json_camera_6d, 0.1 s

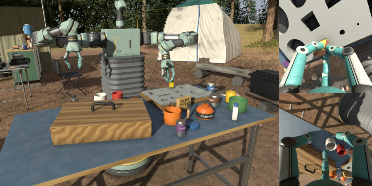R -400 -172 1239, 2 95 32, 93 -13 35, 60, tips 0 -38 146, 33 19 147, -33 19 147. L 211 -90 1406, 14 99 7, -90 15 -40, 8, tips 0 8 144, 13 -5 146, -13 -5 145. Base. Camera 462, -2 -95 -32
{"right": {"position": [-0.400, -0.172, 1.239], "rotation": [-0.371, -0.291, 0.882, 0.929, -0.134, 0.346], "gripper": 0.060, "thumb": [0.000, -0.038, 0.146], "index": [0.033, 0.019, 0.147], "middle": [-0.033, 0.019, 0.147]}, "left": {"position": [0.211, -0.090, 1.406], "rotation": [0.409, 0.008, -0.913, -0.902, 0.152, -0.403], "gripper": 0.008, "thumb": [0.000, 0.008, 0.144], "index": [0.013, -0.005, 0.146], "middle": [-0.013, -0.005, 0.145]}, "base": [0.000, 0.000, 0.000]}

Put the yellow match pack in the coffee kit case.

{"right": {"position": [-0.400, -0.172, 1.239], "rotation": [-0.371, -0.290, 0.882, 0.928, -0.134, 0.347], "gripper": 0.060, "thumb": [0.000, -0.038, 0.146], "index": [0.033, 0.019, 0.146], "middle": [-0.033, 0.019, 0.146]}, "left": {"position": [0.212, -0.082, 1.411], "rotation": [0.409, 0.005, -0.913, -0.902, 0.152, -0.403], "gripper": 0.000, "thumb": [0.000, 0.001, 0.140], "index": [-0.003, 0.002, 0.137], "middle": [0.002, 0.001, 0.137]}, "base": [0.000, 0.000, 0.000]}
